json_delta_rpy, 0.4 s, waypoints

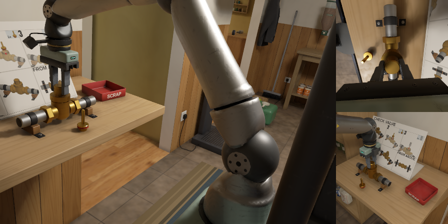R 627 21 991, 0 0 -100, 100 5 0, 35. Camera -68 549 1297, 47 -80 -38, -83 -54 12

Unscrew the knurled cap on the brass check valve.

{"arm": {"position": {"x": -0.7, "y": -1.0, "z": -0.2}, "rotation": {"roll": 0.0, "pitch": 0.0, "yaw": 51.1}, "grip": 0.23}}
